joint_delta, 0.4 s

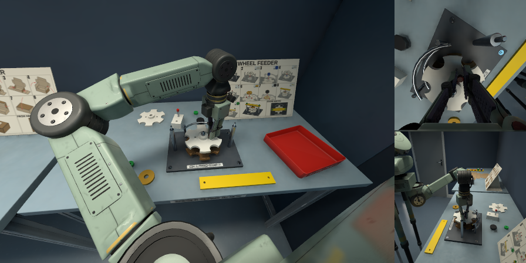R joints -24 111 71 114 63 98 -14, 544 -249 103, 0 0 -100, -99 -16 0, 13. Torso joints 607. Base. Head -25 43. Camera 231 -35 461, 66 -31 -69, -43 -90 0

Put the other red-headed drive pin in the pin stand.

R503521473469473526510487
